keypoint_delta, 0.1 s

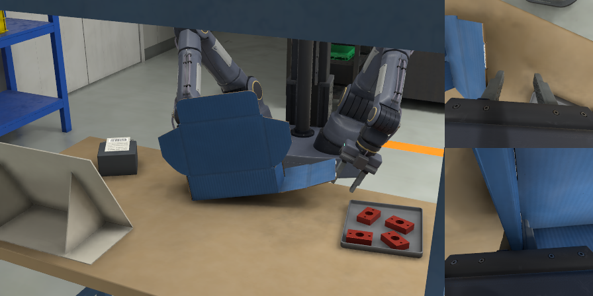R -94 832 1652, 8 88 -47, 97 -18 -17, 9. L 338 809 1622, -43 90 7, 89 43 -15, 49. Base. Camera 860, -1 39 92, 100 1 0

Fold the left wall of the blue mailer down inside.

R501500500505500499497501500 L482474504489500500485488501 B500500500
